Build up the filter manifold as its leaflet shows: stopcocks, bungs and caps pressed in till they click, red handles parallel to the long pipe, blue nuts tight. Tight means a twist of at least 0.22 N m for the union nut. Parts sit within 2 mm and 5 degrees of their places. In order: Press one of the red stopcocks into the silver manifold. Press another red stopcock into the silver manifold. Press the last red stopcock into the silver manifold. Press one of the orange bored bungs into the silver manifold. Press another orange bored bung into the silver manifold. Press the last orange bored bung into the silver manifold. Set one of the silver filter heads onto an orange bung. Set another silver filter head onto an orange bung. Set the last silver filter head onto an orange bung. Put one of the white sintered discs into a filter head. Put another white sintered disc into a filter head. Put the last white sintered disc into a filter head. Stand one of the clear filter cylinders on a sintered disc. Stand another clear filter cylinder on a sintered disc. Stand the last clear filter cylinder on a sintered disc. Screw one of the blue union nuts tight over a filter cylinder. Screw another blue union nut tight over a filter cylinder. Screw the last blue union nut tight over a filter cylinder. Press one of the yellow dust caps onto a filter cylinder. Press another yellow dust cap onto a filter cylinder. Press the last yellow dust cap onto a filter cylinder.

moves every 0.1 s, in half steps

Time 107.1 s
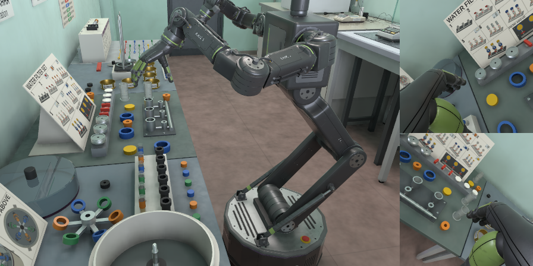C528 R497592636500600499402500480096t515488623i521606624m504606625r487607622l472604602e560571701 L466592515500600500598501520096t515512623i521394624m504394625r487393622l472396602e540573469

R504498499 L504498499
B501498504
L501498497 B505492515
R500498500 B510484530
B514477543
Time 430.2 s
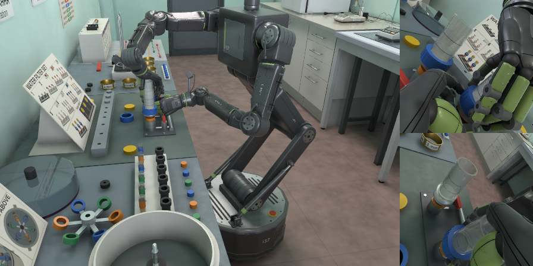C528 R452632577500600500549500587052t514513624i521580625m504578625r488574622l473589609e457563622 L452638577412521542543500590028t515482624i515422625m506455563r490457556l478458551e557639527

Rl500499500
Rl500498500
hold
hold
R503498501498524501500e497500503
R503498501498568501500l500499500
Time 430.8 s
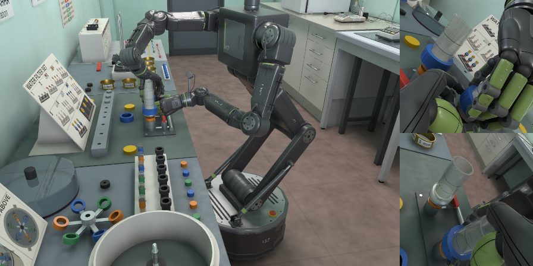C528 R452632577500600500555500584051t514512624i521580625m504577625r488571622l473586609e456563623 L452638577412521542543500590028t515482624i515422625m506455563r490457556l478458551e557639527

R500498500498596501500e484516539
R500500500500604500500e483510556
R500500500498604501500
R500500500498606501500t504534492l500499500e481502587
R500500500497606499500
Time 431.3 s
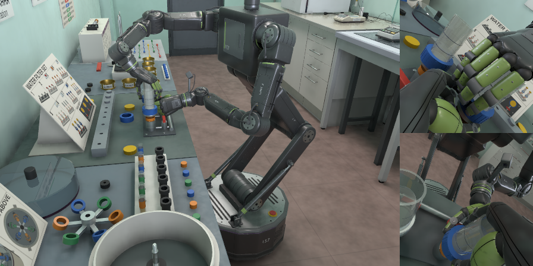C528 R452632576499600500600501503051t514512624i521580625m504577626r488571622l473585609e451565639 L452638577412521542543500590028t515482624i515422625m506455563r490457556l478458551e558638527

R500500500497608499500e490490599 Le501500502
R500500500498606501500
R501500502498606501500e503474590
R501500502498600501500
R502500499498590501500e511452551
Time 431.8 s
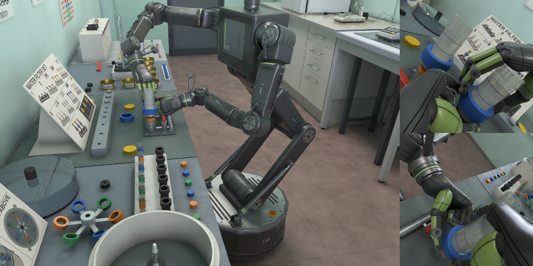C528 R451632576500600501550500413051t514512624i521580626m504577626r488571622l473584609e451560663 L452638577412521542543500590028t515482624i515422625m506455563r490457556l478458551e558638527

R502500499498582501500
R502500499498560501500
R504498499498534501500e509452490
R504498499500524500500
R503498497500522500500
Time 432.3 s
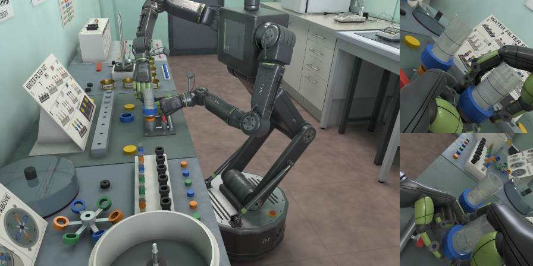C528 R451632577501600500508500400051t514512624i521580626m504577626r488571622l473584609e454545665 L452638577412521542543500590028t516482624i515422625m506455563r490457556l478458551e558639527

R505498496501520502500
R506498498499520503500
R504498499499522503500e517446458
R501498497500522500500e514462466
R504498499500520500500
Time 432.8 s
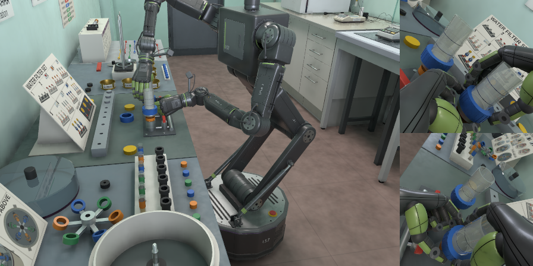C528 R451632577500600500488500401051t514512624i521580626m504577626r488571622l473584609e458533657 L452638576412521542543500590028t516482624i515422625m506455563r490457556l478458551e558638527

R506500500500526500500e494516515
R504500499500538500500 Lt501483497
R500500500500548500500
R500500500499552503500t507534492l500499500
R502500499499562503500
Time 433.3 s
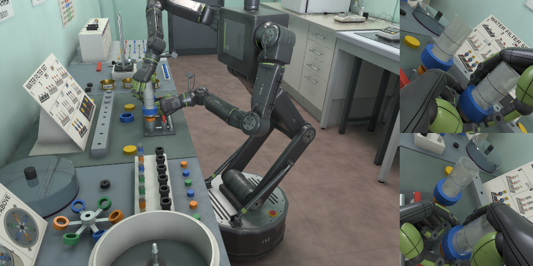C528 R451632577500600500449500414051t514512624i521580626m504577626r488571622l473584609e454544664 L452638577412521542543500590028t515481624i515421625m506455563r490457556l478458551e558639527

R502498499500582500500e488530466
R502498499500600500500
R504498499499604503500e494516413
R504498499501606502500
R504498499501606502500e505516403
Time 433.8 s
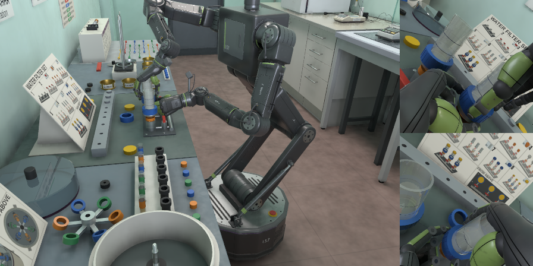C528 R451632578501600500402501482051t515512624i521580626m504577626r488571622l473583609e452550648 L452638577412521542543500590028t516481624i515421626m506455563r490457556l478458551e558638527

R504500499501606502500
R504498499501606502500e514514417
R504498499500606500500
R504500499500606500500t504533493l500499500e513528440
R504500501502588499500
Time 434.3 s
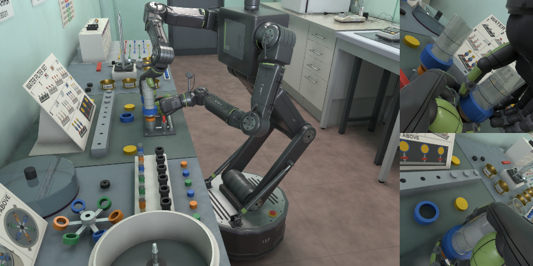C528 R451632578500600499432501573051t515512624i521580626m504577626r488571622l473583609e455556628 L451638577412521542543500590028t516481624i515421626m506455563r490457556l478458551e557639527

R504498499502548499500
R502498499
hold
hold
Rt502521497i499487498m500493498
Rt500503500i500498500m500499500
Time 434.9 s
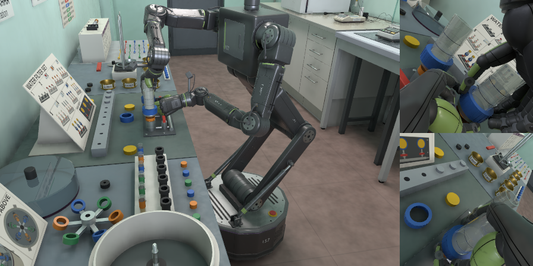C528 R452632578500600500449500586052t515512624i521580626m504577626r488571622l473582609e456558626 L452638577412521542543500590028t515481624i515421626m506455563r490457556l478458551e557639527

Rt500498500i500502500m500502500r500502500l500502500
Rt500496500i500504500m500504500r500504500
Rt500493500i500507500m500508500r500512500l500507500
Rt501492500i500510500m501511500r500515500l500505500
Rt500496500i500504500m501507500l501502500
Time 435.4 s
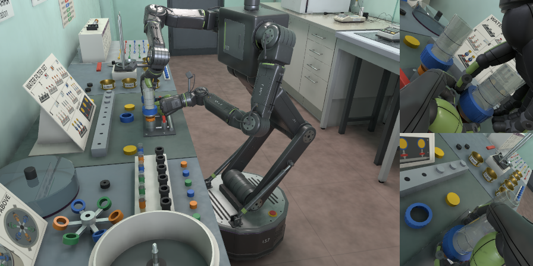C528 R451632577500600500449500586067t515505625i521588626m504586626r488582622l472589609e456558625 L452638577412521542543500590028t515481624i515421626m506455563r490457556l478458551e558639527

Rt501500500m500502500l500501500
Rt500502500i500497500r500502500
hold
R501498502500484500500
R501498502500442500500t500501500
R498498501499408503500e491468541
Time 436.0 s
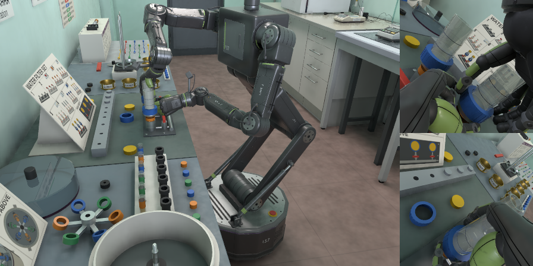C528 R451633578501600500433500574068t515505624i521588626m504588626r488588622l473589609e455556628 L452638577412521542543500590028t515481624i515421626m506455563r490457556l478458551e558639527

R498498501499398503500
R500498500500396500500
R500498500502394499500e490474575
R499496498500394500500
R501496497500396500500e496482588
